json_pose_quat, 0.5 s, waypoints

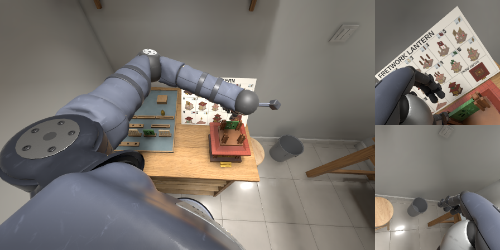R 530 -291 531, 0 0 -100, 100 0 0, 96, tips 15 -12 123, 21 106 124, 4 106 125, -13 107 122, -28 104 102. L 538 103 274, 3 -1 -100, -85 -52 -3, 21, tips 15 -29 125, 24 -65 125, 6 -65 125, -10 -40 66, -21 -39 60. Base. Head 35 56. Camera 109 39 766, 46 32 -83, 58 -82 0
{"right": {"position": [0.530, -0.291, 0.531], "rotation": [0.001, -0.707, -0.707, 0.000], "gripper": 0.096, "thumb": [0.015, -0.012, 0.123], "index": [0.021, 0.106, 0.124], "middle": [0.004, 0.106, 0.125], "ring": [-0.013, 0.107, 0.122], "little": [-0.028, 0.104, 0.102]}, "left": {"position": [0.538, 0.103, 0.274], "rotation": [0.005, -0.871, 0.490, -0.017], "gripper": 0.021, "thumb": [0.015, -0.029, 0.125], "index": [0.024, -0.065, 0.125], "middle": [0.006, -0.065, 0.125], "ring": [-0.010, -0.040, 0.066], "little": [-0.021, -0.039, 0.060]}, "base": [0.000, 0.000, 0.000], "head": [0.613, 0.978]}

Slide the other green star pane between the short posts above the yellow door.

{"right": {"position": [0.530, -0.290, 0.531], "rotation": [0.000, -0.707, -0.707, 0.000]}, "left": {"position": [0.482, 0.206, 0.247], "rotation": [-0.014, -0.879, 0.474, -0.049], "middle": [0.006, -0.066, 0.125]}, "head": [0.610, 0.977]}
